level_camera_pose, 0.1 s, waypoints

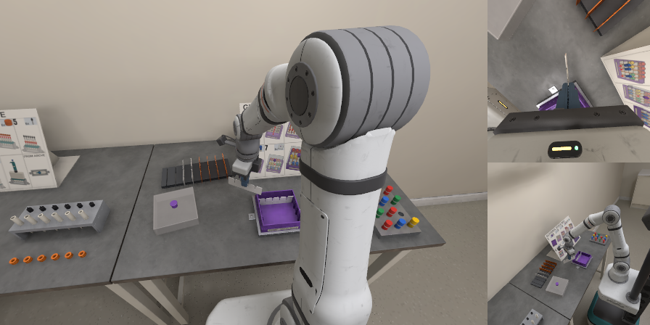R 4 536 476, -4 100 1, 38 1 92, 0. Base. Camera 1439, 0 68 73, 100 0 0
R501634369496600501538501592000 B500500500

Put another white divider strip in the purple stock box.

R518634362496600500517501599000
